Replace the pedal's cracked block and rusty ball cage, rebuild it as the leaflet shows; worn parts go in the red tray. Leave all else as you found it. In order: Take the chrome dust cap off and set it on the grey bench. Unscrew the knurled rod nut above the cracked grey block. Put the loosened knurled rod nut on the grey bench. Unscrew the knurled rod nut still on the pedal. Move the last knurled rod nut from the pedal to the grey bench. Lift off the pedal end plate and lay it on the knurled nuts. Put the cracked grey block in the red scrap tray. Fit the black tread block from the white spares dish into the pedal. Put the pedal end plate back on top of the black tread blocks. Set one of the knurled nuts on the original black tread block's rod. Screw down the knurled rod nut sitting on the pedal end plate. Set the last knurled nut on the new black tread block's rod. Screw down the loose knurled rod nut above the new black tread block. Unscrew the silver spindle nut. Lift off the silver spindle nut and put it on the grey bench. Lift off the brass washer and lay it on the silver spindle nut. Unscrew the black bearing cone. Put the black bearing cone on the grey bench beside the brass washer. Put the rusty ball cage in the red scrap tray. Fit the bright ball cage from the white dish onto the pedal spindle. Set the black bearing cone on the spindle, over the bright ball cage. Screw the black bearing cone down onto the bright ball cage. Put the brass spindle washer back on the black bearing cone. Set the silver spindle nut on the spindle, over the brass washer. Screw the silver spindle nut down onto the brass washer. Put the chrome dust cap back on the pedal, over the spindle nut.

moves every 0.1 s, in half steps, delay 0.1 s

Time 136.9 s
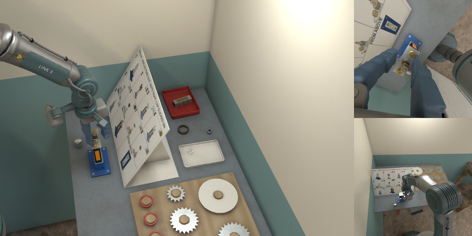C548 R441757447500600499416499446038e381628412

R527496460
R517498493
R491498532
R473498556
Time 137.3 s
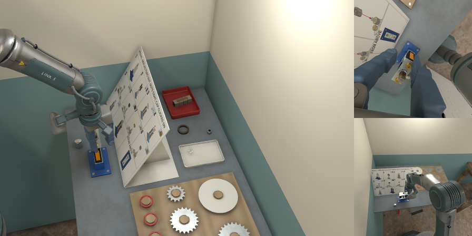C548 R445757441499600500416499446038e383628410

R473498548
R484496515
R507496475
R523496451
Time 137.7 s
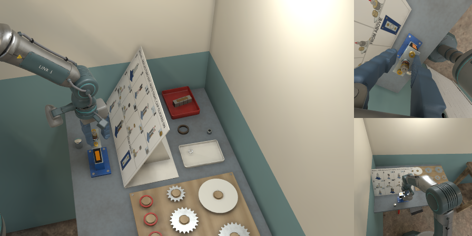C548 R441757447500600499416500446038e381628411

R521498458
R507498481
hold
hold
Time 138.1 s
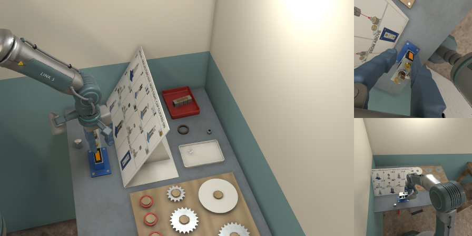C548 R444757440500600500416500446038e382628408

R498496499
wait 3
R499496496
hold
hold
